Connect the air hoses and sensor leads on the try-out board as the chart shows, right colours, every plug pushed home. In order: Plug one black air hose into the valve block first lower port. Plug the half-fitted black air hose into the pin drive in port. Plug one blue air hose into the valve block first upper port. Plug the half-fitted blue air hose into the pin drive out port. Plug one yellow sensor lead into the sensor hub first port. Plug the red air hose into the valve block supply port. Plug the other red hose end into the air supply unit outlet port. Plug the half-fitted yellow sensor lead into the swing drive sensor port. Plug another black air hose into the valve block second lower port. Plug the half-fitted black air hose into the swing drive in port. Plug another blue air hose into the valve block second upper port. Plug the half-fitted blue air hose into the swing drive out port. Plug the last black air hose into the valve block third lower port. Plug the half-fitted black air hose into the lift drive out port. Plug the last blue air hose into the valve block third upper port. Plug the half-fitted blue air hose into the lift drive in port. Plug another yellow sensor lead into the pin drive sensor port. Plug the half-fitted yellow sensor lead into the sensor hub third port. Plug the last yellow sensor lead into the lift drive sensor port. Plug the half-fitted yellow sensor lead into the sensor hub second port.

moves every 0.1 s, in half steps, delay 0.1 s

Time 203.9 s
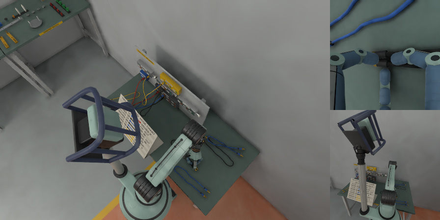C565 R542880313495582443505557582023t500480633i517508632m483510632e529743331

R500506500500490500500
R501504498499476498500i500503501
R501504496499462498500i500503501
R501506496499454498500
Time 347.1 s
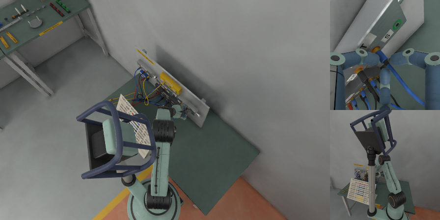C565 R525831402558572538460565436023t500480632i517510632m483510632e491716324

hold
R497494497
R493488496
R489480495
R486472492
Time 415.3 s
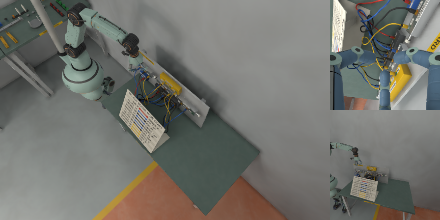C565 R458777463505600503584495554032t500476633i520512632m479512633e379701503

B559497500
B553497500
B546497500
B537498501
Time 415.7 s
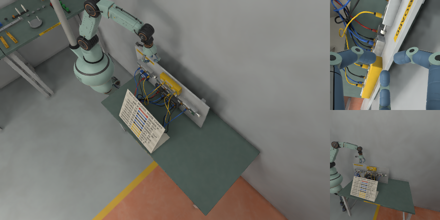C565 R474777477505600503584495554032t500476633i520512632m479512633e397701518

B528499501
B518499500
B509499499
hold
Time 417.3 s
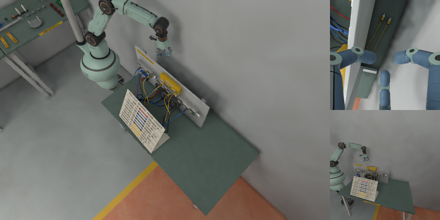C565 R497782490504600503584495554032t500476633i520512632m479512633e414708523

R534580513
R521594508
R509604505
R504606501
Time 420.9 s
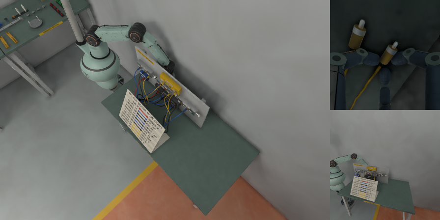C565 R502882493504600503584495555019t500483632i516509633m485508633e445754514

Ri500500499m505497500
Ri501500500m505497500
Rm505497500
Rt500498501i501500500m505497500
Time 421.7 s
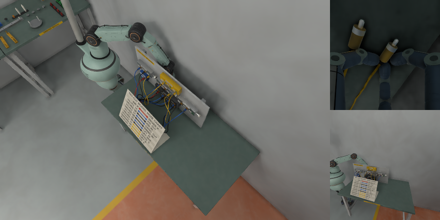C565 R502882493505600503584495555011t500481632i516509633m497502633e445754514

Rt500503499i496497498m503498497
Rt500506497i492495495m506496494
Rt500508497i491494494m508495493
Rt500506498i494497497m506496495
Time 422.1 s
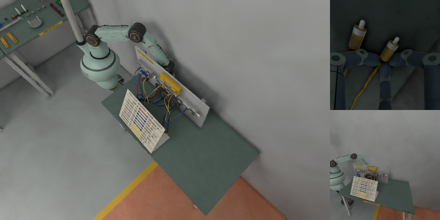C565 R502882493504600503584495555004t500484631i511506630m499501631e445754514

R500496500t500504499i497498499m504497497
R500490500i497498499m505496497
R500484500i496498498m505496496
R500480500t500504499
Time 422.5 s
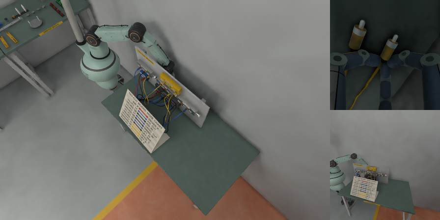C565 R502881493505600503584495555004t500485632i511506631m499502632e445752514

R500474500t500505498
R500468500
R500470500i496497498m506495496
hold
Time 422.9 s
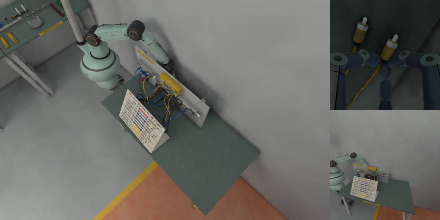C565 R502874493505600503584495555003t500485632i510506631m499502632e443748515

R500496500m506495495
Ri495497497
hold
hold
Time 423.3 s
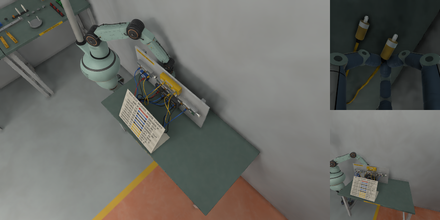C565 R502874493505600503584495555003t500485632i510506631m499501632e443748515

R499482498t500507496i493496495m509494492
R497464497t500508496i492495495
R495444495502498501500i492495494m510493491
R495430495
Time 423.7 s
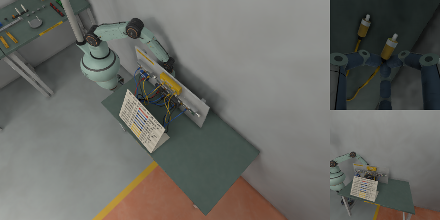C565 R501869493505600503584495555001t500486632i510505631m499501632e441742515

R495414495t500508496i491495494m511493491
R494404498
R496398499
R498398499t500508495m511493490
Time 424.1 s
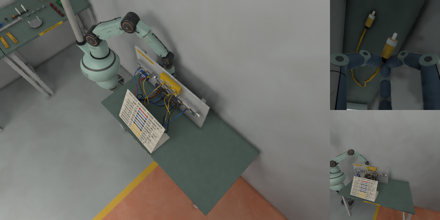C565 R500846492505600504583494555001t500487632i510505631m500501633e434729517

R500402500t500509494i489494492m512492489
R500398500t500510493i488493491m514491487
R500396500t500511493i487493490m514491486
R500400500
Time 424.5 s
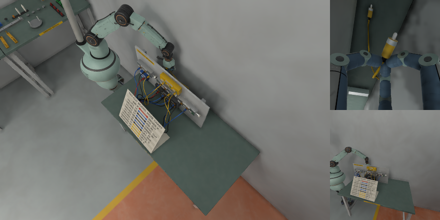C565 R500827492505600504583494555000t500487632i510505631m500501633e426720520

R500398500t500510494i489494492m513492488
R500400500t500511493i487493490m514491486
R498398499t500510494i488494491m513492488
R497398497499502502500t500511493i487493490m514491486
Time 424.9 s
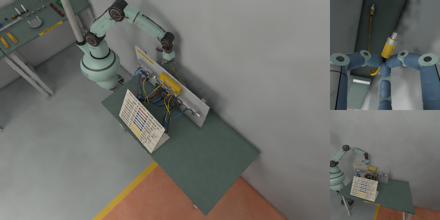C565 R500804492505600504583494555000t500487632i509505631m500501633e420713522

R491402494498510499500
R484404490498516499500
R471404484497526497500t500509494i489494492m512492489
R460412479495536495500t500510493i488493490m514491487
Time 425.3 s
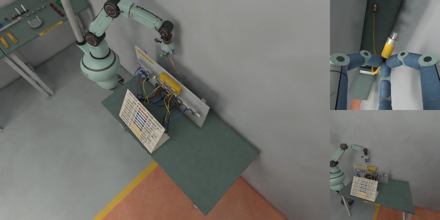C565 R498782490506600502588494548000t500488632i509505631m500501633e413707524

R450414476493544494500t500509494i489494492m512492489
R447418475493546494500t500508495i490495493m511493490
R446422479496546493500t500509494i489494492m512492489
R445422481496548491500t500510493i488493490m513491487
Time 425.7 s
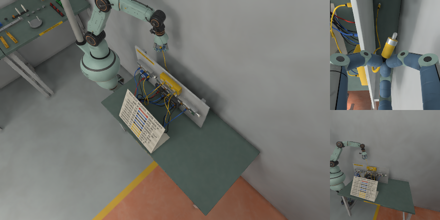C565 R486762484511599494599489513000t500487632i510505632m500501633e400699527

R452418485495552488500t500511493i487493490m514491487
R462414488496554484500
R481410493496554478500
R497408497497554474500
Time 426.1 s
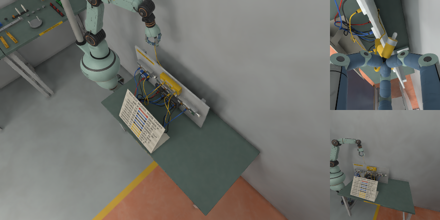C565 R478745481518597487595479478000t500488632i510505632m500501633e389694532

R506408502500554471500
R507408504502552469500
R507408506504548468500
R504408507505548466500
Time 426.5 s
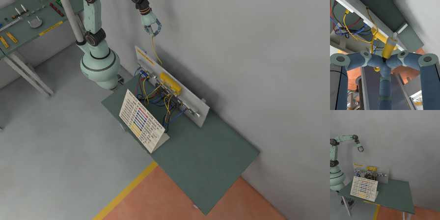C565 R480722482534591476569459440000t500488632i510505632m500501633e384692535

R501406513508546463500
R497404518510544461500
R496404524512542462500
R496408530514540462500
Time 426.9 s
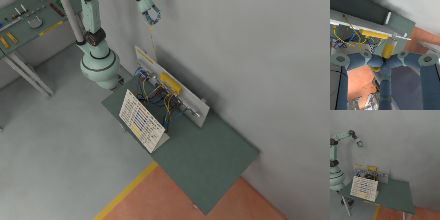C565 R480704484547583469537450421000t500488632i510505632m500501633e379691538

R496408538517536461500
R493410542519534462500
R489412541521532462500
R485414541523530461500
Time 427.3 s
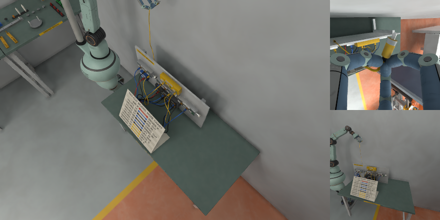C565 R479683493560572465499457410000t500488632i510505632m500501633e375690541

R483422539523524463500
R482430537521520466500
R483442531517518474500t500509494i489494492m512492489
R485450525514514477500t500507495i490495493m510493491
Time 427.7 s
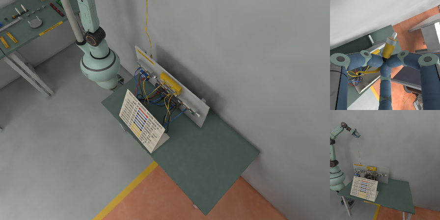C565 R475666501571560464474476407000t500488632i510505632m500501633e371690543

R488462520513510483500
R490472514510508486500
R494486507
hold
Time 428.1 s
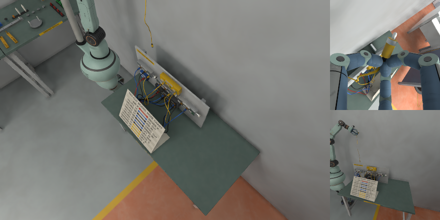C565 R473659505575554463464487407000t500487632i510505632m500501633e370689544

hold
hold
hold
hold
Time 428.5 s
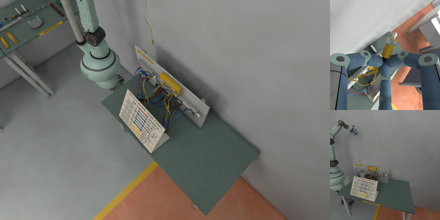C565 R473658505576554463464487407000t500487632i510505632m500501633e369689544

hold
B499500500
B494500500
B485501500
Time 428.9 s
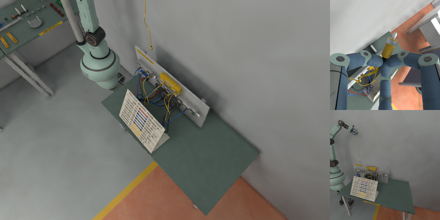C565 R473658505576554463464487407000t500487632i510505632m500501633e369689543

B474502500
B464502500
B456503500
B449503500
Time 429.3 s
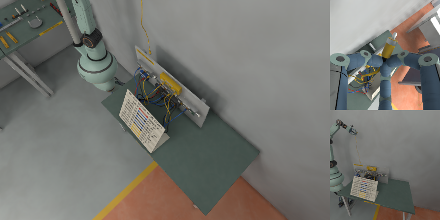C565 R463659497575554463464487408000t500487632i510505632m500501633e358690534

B442504500
B438504500
B434504500
B433504500
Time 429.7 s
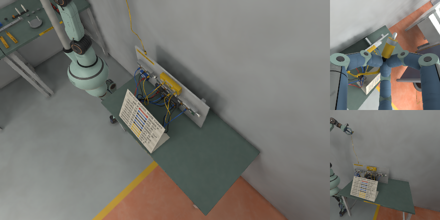C565 R440658478576554463464487407000t500487632i510505632m500501633e337690517

B433504500
R500500500 B435504500
B437504500
B442504500
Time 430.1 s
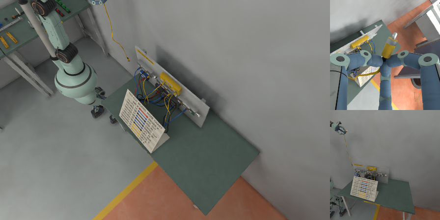C565 R421658461576554463464487407000t500487632i510505632m500501633e315690498

B448503500
B454503500
B462502500
B472502500
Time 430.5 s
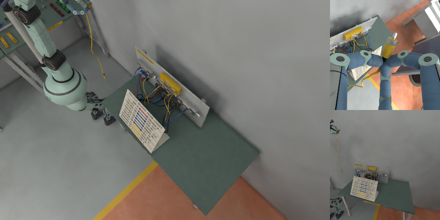C565 R404658446576554463464487407000t500487632i510505632m500501633e299690485

B482501500
R507502506500500500500 B492501501
B495498506
B490493516
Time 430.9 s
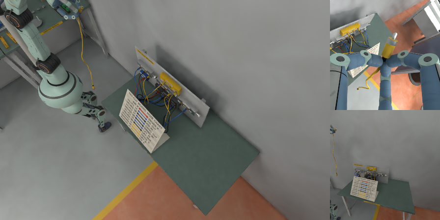C565 R399658442576554464465488407000t500487632i510505632m500501633e295689481

R501500496 B481488530
B471483543
B464478555
B459474562
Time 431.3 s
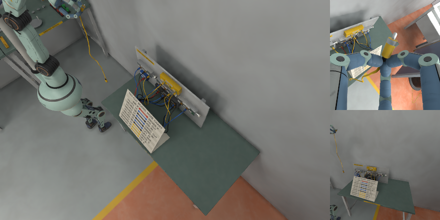C565 R400658444579554471474487404000t500487632i510505632m500501633e292690469

B455470570
B453469573
B453469574
R500500500 B455470572
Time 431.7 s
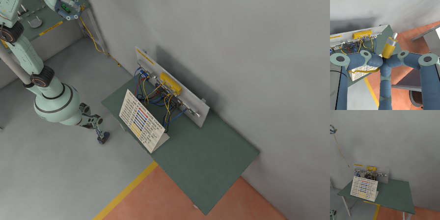C565 R401658444583554489495487401000t500487632i510505632m500501633e290690446

B458472567
B461474562
B467478552
B474483541
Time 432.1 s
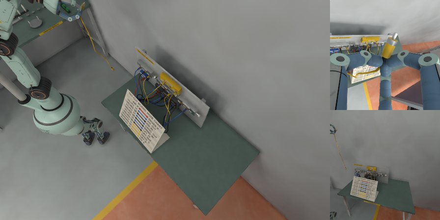C565 R401658446584554507516488402000t500487632i510505632m500501633e292689427

B482489528
B491495514
B497498504
B498496499
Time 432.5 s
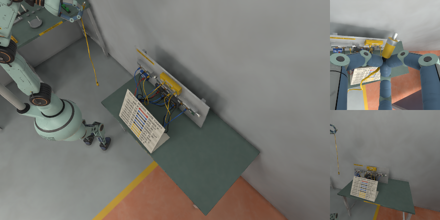C565 R402658446583554512522488403000t500487632i510505632m500501633e294689422

B495491499
B491485500
B488480501
B486476501
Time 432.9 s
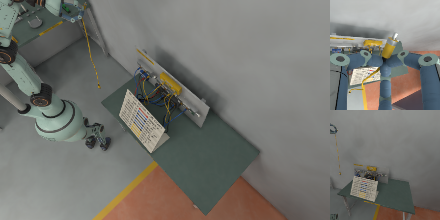C565 R406658442583554512522487403000t500487632i510505632m500501633e299689417

B485473501
B483470501
B481467501
B480465501
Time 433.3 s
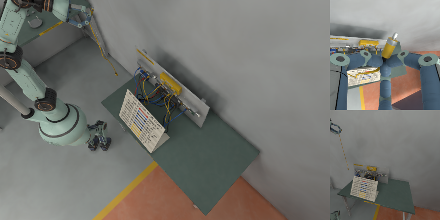C565 R417658433583554512522487403000t500487632i510505632m500501633e309689408

B479463501
B478462501
B479463500
B479464500
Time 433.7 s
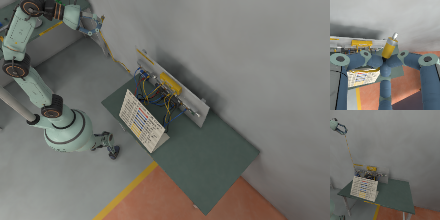C565 R431659420583554512522488403000t500487632i510505632m500501633e323689395

B480465501
B481467501
B483469501
B484471501
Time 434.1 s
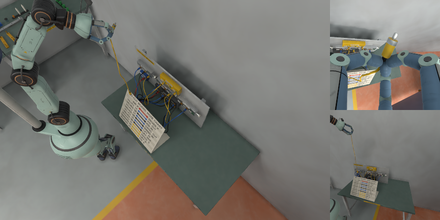C565 R442659410583554512522488403000t500487632i510505632m500501633e336689384

B486476500
B488480500
B491485500
B494489500
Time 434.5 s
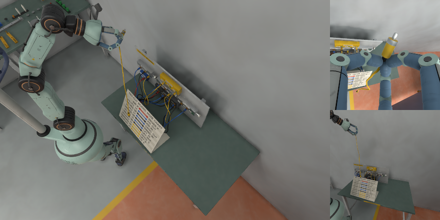C565 R451658403583554512523488403000t500487632i510505632m500501633e344689377

B497494500
B499497500
B499498500
B498495499
